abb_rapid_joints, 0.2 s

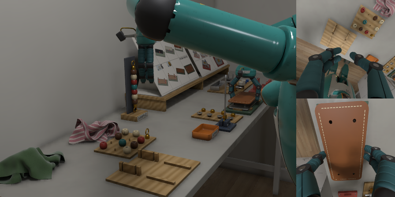R joints 55 104 -61 96 103 -66 8, 391 -541 50, 1 1 -100, 100 -1 1, 93, tips 0 -58 145, 12 53 147, -12 53 147. L joints 115 61 -73 94 -72 99 -5, 486 152 272, 0 0 -100, 42 -91 0, 20, tips 0 19 145, 12 -18 146, -12 -18 147. Torso joints 455. Base. Camera -17 1016 484, 49 -83 -27, -87 -50 -3
T_ROB_R: MoveAbsJ [54.8,103.6,-61.3,95.9,103.1,-65.5,7.8], vmax, fine, tool0;
T_ROB_R: g_MoveTo 93.0;
T_ROB_R: Set_thumb [0.0,-57.5,145.2];
T_ROB_R: Set_index [11.5,52.6,146.6];
T_ROB_R: Set_middle [-11.5,52.6,146.5];
T_ROB_L: MoveAbsJ [114.6,60.5,-73.3,93.8,-71.6,98.5,-5.1], vmax, fine, tool0;
T_ROB_L: g_MoveTo 19.9;
T_ROB_L: Set_thumb [0.0,18.9,145.3];
T_ROB_L: Set_index [11.5,-18.2,146.4];
T_ROB_L: Set_middle [-11.5,-18.0,146.6];
Set_torso [454.6];
Set_base [0.0,0.0,0.0];

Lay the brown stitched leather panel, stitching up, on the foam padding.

T_ROB_R: MoveAbsJ [54.6,103.2,-61.5,95.9,102.7,-65.1,8.6], vmax, fine, tool0;
T_ROB_R: g_MoveTo 78.1;
T_ROB_R: Set_thumb [0.0,-51.1,145.7];
T_ROB_R: Set_index [11.5,47.9,146.8];
T_ROB_R: Set_middle [-11.5,47.5,146.8];
T_ROB_L: g_MoveTo 20.3;
T_ROB_L: Set_thumb [0.0,19.1,146.0];
T_ROB_L: Set_index [11.5,-18.0,146.6];
T_ROB_L: Set_middle [-11.5,-18.5,147.0];
